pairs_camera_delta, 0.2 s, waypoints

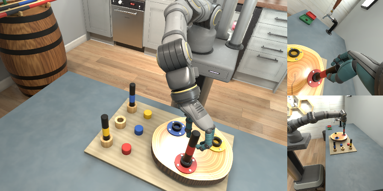R 129 110 505, -6 76 64, 61 54 -58, 24, tips 13 21 104, 20 58 105, 6 57 105. Base. Camera 577, 6 -76 -64

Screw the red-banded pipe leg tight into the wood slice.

position x=-1 y=+1 z=+2 rotation rx=+0.1 ry=-1.4 rz=-1.6 grip=-10 thumb thumb_x=+1 thumb_y=+8 thumb_z=-1 index index_x=+0 index_y=-5 index_z=+0 middle middle_x=+0 middle_y=-5 middle_z=-1 | base forward=+0 left=+0 turn_left=+0.0
